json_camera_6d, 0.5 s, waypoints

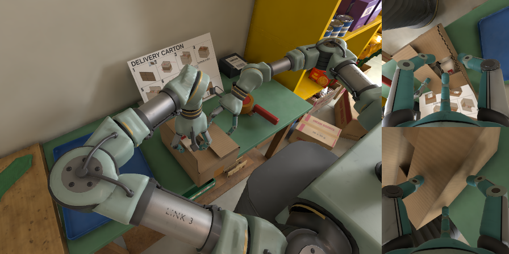R 94 -1 821, -54 78 33, 60 8 79, 92, tips 0 -55 147, 47 27 147, -47 27 147. L 1 53 648, 1 63 78, -81 46 -36, 49, tips 0 36 146, 27 -16 146, -26 -15 146. Base. Camera 733, -2 -63 -78
{"right": {"position": [0.094, -0.001, 0.821], "rotation": [-0.586, -0.626, 0.515, 0.605, 0.084, 0.792], "gripper": 0.092, "thumb": [0.000, -0.055, 0.147], "index": [0.047, 0.027, 0.147], "middle": [-0.047, 0.027, 0.147]}, "left": {"position": [0.001, 0.053, 0.648], "rotation": [0.587, 0.625, -0.515, -0.809, 0.465, -0.360], "gripper": 0.049, "thumb": [0.000, 0.036, 0.146], "index": [0.027, -0.016, 0.146], "middle": [-0.026, -0.015, 0.146]}, "base": [0.000, 0.000, 0.000]}

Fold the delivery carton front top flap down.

{"right": {"position": [0.094, 0.003, 0.822], "rotation": [-0.589, -0.622, 0.516, 0.613, 0.073, 0.787], "gripper": 0.091, "thumb": [0.000, -0.053, 0.147], "index": [0.047, 0.027, 0.147], "middle": [-0.047, 0.027, 0.147]}, "left": {"position": [0.047, 0.041, 0.681], "rotation": [0.588, 0.622, -0.517, -0.809, 0.465, -0.360], "gripper": 0.050, "thumb": [0.000, 0.033, 0.147], "index": [0.029, -0.016, 0.147], "middle": [-0.029, -0.016, 0.147]}, "base": [0.000, 0.000, 0.000]}
